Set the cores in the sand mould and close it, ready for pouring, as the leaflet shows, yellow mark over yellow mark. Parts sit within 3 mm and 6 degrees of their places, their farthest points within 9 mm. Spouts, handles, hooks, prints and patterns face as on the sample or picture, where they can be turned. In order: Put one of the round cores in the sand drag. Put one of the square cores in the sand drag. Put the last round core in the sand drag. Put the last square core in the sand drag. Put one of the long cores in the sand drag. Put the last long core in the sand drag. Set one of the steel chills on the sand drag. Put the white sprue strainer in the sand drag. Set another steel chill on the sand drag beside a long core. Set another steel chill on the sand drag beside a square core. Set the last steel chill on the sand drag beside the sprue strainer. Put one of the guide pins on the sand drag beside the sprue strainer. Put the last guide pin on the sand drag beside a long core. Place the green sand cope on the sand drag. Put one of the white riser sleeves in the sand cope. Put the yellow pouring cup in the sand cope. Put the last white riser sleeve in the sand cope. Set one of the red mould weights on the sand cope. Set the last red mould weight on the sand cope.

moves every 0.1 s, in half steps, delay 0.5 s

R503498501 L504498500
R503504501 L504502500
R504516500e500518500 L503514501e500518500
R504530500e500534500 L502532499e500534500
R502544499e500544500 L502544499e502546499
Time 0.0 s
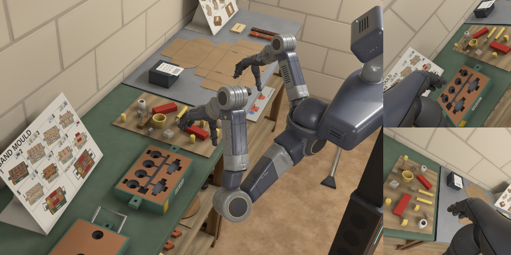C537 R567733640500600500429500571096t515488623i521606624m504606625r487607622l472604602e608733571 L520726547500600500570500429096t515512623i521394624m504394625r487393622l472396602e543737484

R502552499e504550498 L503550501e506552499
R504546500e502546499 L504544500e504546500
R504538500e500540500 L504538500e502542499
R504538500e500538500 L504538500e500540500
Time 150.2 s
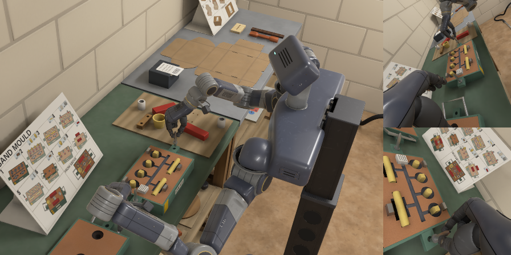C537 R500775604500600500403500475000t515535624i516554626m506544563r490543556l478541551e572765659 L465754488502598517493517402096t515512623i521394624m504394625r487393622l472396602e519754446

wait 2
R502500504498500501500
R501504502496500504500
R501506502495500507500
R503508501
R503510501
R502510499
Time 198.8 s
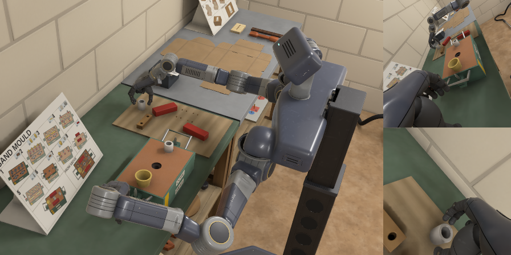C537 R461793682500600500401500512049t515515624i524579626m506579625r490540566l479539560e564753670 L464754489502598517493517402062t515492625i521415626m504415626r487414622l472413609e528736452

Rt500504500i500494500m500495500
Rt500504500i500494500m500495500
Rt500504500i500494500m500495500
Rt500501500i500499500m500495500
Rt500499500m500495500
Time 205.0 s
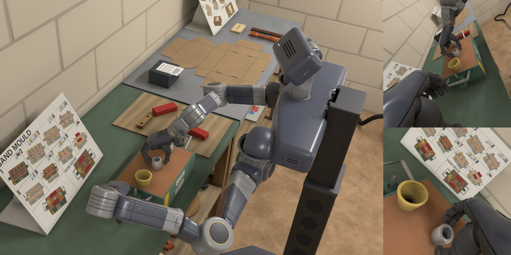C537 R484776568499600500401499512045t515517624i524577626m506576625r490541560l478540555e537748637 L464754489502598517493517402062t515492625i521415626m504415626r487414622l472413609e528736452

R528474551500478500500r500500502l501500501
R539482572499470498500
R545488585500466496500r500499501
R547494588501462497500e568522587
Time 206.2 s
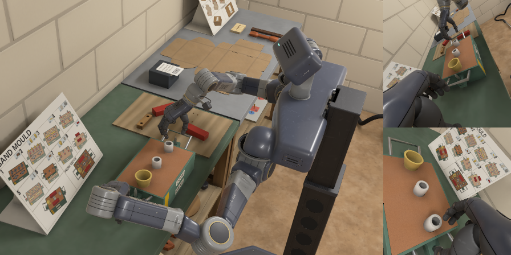C537 R502768603502600500408501462049t514515624i524579625m507579625r490540566l479539559e564753670 L464754489502598517493518402062t515492625i521415626m504415626r487414622l472413609e528736452

R546532587503464496500e564524508
R542546580504466498500e558526500
R535558565502470499500e551528495
R522556540502482499500
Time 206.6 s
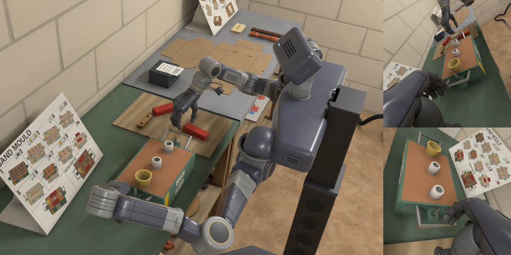C537 R511770622503600502422503437049t514515624i524579625m507579625r490540566l479539559e582759677 L464754489502598517493517402062t515492625i521415626m504415626r487414622l472413609e528736452

R511542517502492499500
R504524504
hold
hold
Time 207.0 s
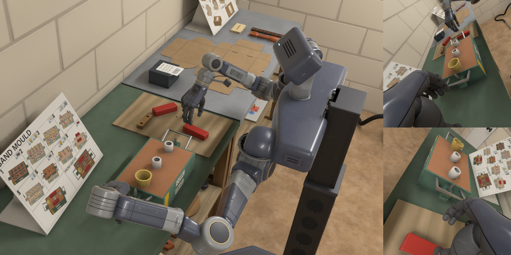C537 R520780639503600503441505420049t514515624i524579625m507579625r490540566l479539559e596766677 L464754489502598517493517402062t515492625i521415626m504415626r487414622l472413609e528736452

R503498501
R503500501
R503512501
R503528501
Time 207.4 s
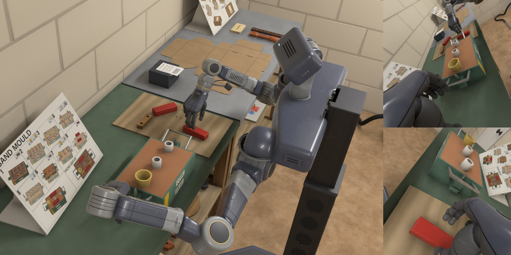C537 R521787641503600504443505418049t514515624i524579625m507579625r490540566l479539559e599769676 L464754489502598517493517402062t515492625i521415626m504415626r487414622l472413609e528736452

R502534504501502502500
R503532501
R503526501
R503518501
hold
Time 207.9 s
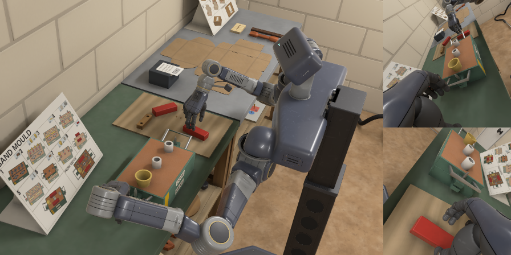C537 R521790641503600504443506418049t514515624i524579625m507579625r490540566l479539559e599770675 L464754489502598517493517402062t515492625i521415626m504415626r487414622l472413609e528736452

R502502499
Rt501504500i500496500m500496500
Rt501505500i500495500m500495500
Ri500495500m500495500
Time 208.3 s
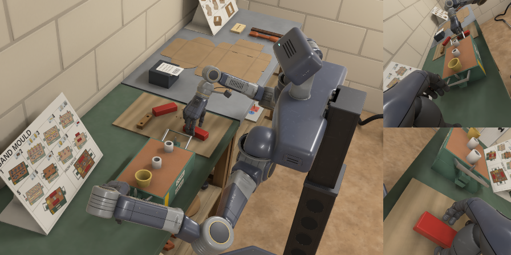C537 R521796642503600505443505418049t514515624i524579625m507579625r490540566l479539559e602774672 L464754489502598517493517402062t515492625i521415626m504415626r487414622l472413609e528736452

Rt500504500i500495500m500495500
Rt500504500i500495500m500495500
Ri500494500m500495500
Rt500504500i500497500m500499500
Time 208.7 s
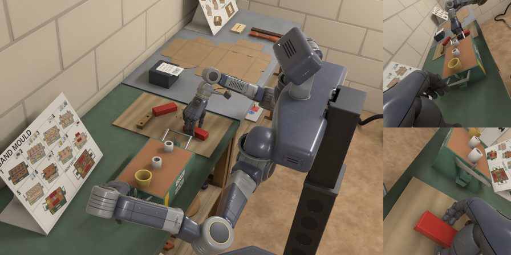C537 R521796642503600505443506418043t515518624i524576626m506576625r490540566l479539559e602774672 L464754489502598517493517402062t515492625i521415626m504415626r487414622l472413609e528736452

Rt500501500m500499500
Rt501512498i499494499m500494498r500500499l500500499
Rt502523494i498488497m499488496r500500497l500500497
R503496501t503531490i498484495m499484494
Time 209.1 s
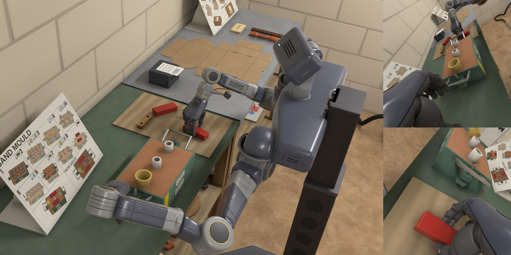C537 R521796641503600505443505418034t515522624i524570626m507571626r490540566l479539559e602774672 L464754489502598517493517402062t515492625i521415626m504415626r487414622l472413609e528736452

R503476501m499485494r500500497l501500497
R501452497498502501500t503531489i498483495m499484494r500500497e487474518
R494424487498506501500l501501498e472460525
R484402477500512500500m500484494r500500497l500500498e458454528
R475404463500522500500e444450522
R464416451500530500500t502531489i499483495r500501497l500500498e438452515
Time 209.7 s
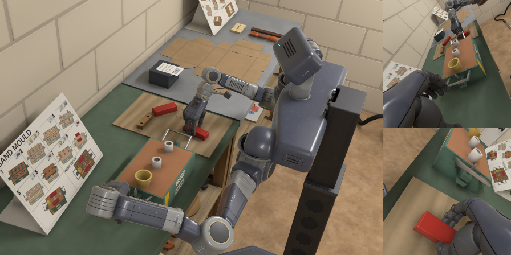C537 R521795642503600505443506418030t515524624i523569625m506569625r490540563l479539556e601773673 L464754489502598517493517402062t515492625i521415626m504415626r487414622l472413609e528736452

R459434445500534500500e435454508
R457446441501534502500e436458503
R457458441501536502500r499501499l500501499e434464493
R457466441498536501500e433462487
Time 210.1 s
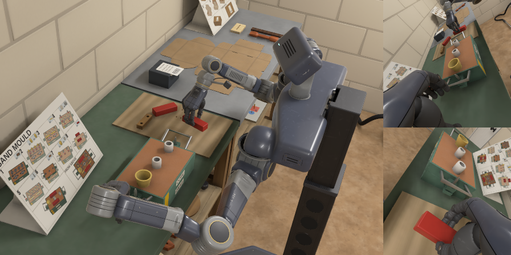C537 R518777637503600504435505424030t516524624i523569626m506569626r490540559l479540554e593764678 L464754489502598517493517402062t515492625i521415626m504415626r487414622l472413609e528736452

R458474443498536501500e435464481
R458478443500536500500r500501499l500501499e432462476
R458482443500536500500e434468471
R458486443499536503500e434470462
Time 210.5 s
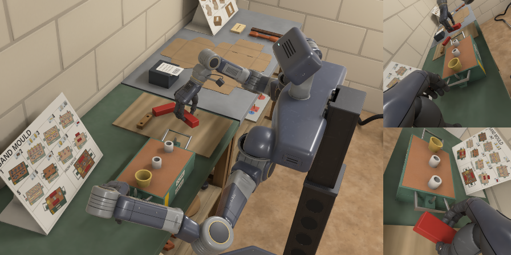C537 R508765624504600504418505444030t515524624i524569626m507569626r490541557l479540552e578754678 L464754489502598517493517402062t515492625i521415626m504415626r487414622l472413609e528736452

R458490443501536502500e436470456
R458492443500536500500e436470449
R458494443498534501500e440474443
R460500442499534503500e444480438
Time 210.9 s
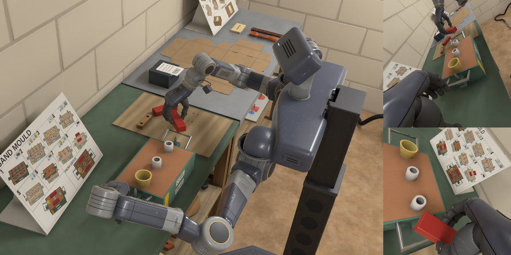C537 R498762611505600502405506468030t515524624i524569626m507569626r490542556l478542551e563746672 L464755489502598517493517402062t515492625i521415626m504415626r487414622l472413609e528736452

R460504442501536502500e447482430
R458506443500536500500e450478427
R458510443500534500500
R461516445501534502500
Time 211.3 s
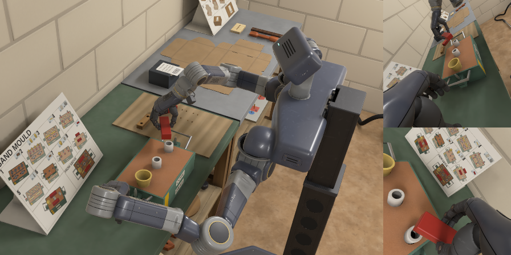C537 R487761598505600500400505494030t515524624i524569626m507569626r490542556l478542551e549740661 L464755489502598517493517402062t515492625i521415626m504415626r487414622l472413609e528736452

R465522453499530503500
R472528462498524501500
R484530477500516500500t504531489r500501499
R495528489
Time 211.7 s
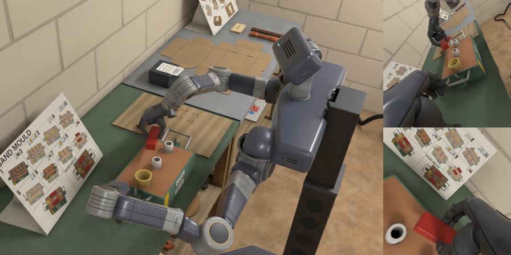C537 R477764584506600499402506521030t515524624i524569626m507569626r490542556l478542551e538737645 L464755489502598517493517402062t515492625i521415626m504415626r487414622l472413609e528737452

R501514497499502503500
hold
hold
hold
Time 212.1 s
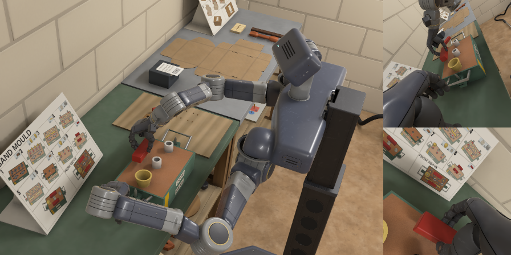C537 R470771575505600498408506539030t515524624i524569626m507569626r490542556l478542551e533738631 L463755489502598517493517402062t515492625i521415626m504415626r487414622l472413609e528737452

hold
hold
hold
R505492502
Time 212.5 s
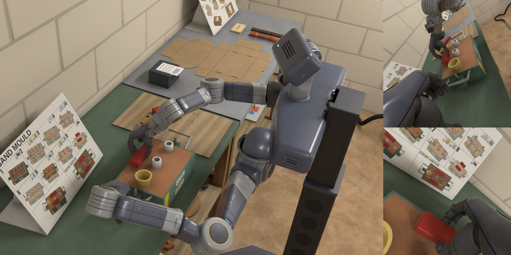C537 R470774575504600498409505540030t516524624i524569626m507569626r490543556l478542551e534739631 L464754489502598517493517402062t515492625i521415626m504415626r487414622l472413609e528737452

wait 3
R503494501500498500500
R503498501e500494500
R503502501500498500500e500496500
R503502501e502504499
R503502501e501506497
R503502501e499500498
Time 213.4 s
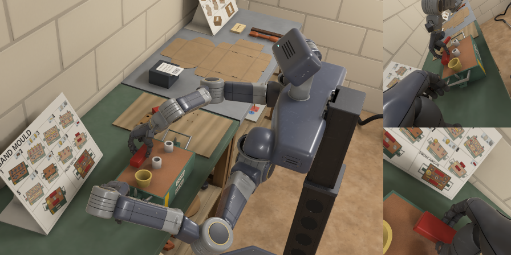C537 R470774575504600498408505540030t516524624i524569626m507569626r490543556l478542551e534739631 L464754489502598517493517402062t515492625i521415626m504415626r487414622l472413609e528737452

R504504500e499500498
R503500501e501504497
R503502501e501504497
hold
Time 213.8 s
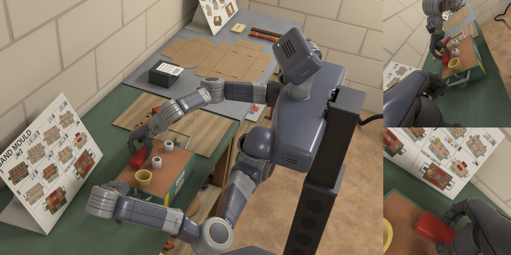C537 R470775575505600498408505539030t516524624i524569626m507569626r490543556l478542551e534740631 L464754489502598517493517402062t515492625i521415626m504415626r487414622l472413609e528736452

hold
hold
R503494501
hold
